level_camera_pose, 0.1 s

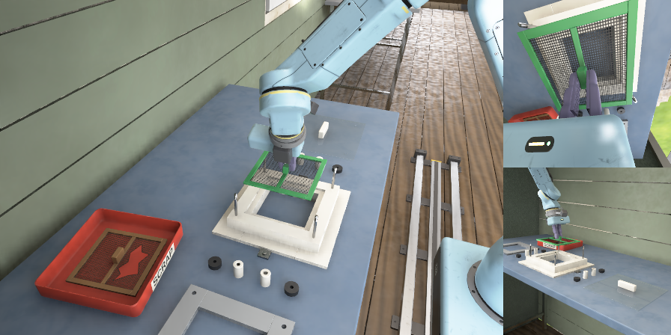R 79 449 640, 12 95 30, 93 0 -37, 11. Base. Camera 585, 0 58 81, 100 0 0
R520612410512595530593500463011 B500500500

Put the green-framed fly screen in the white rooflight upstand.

R521623409513595530592500462000
